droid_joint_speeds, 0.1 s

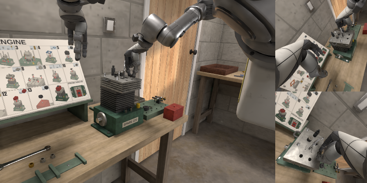R joints 99 49 -102 125 54 -75 115, 610 -69 256, 0 -1 -100, 99 -14 0, 6, tips 16 35 134, 17 66 135, 7 48 67, -11 46 60. L joints 122 76 -124 129 76 -30 49, 594 195 352, 0 0 -100, -81 58 0, 66, tips 12 -10 134, 26 -92 135, 7 -92 135, -11 -44 71. Torso joints 690. Base. Camera 42 512 422, 64 -71 -29, -73 -68 6

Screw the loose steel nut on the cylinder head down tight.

[-0.03, 0.42, -0.16, -0.08, -0.15, 1.54, -1.84, 0.93, -0.001, -0.010, 0.000, 0.000, 0.000, 0.000, 0.000, -0.005, 0.025, 0.000, -0.001, 0.015, 0.00, 0.01, 0.00, 0.00, 0.00, 0.00, 0.00, 0.36, 0.000, 0.000, 0.000, 0.000, 0.000, 0.000, 0.000, 0.000, 0.000, 0.000, 0.000, 0.000, 0.000, 0.000, 0.000, 0.00]
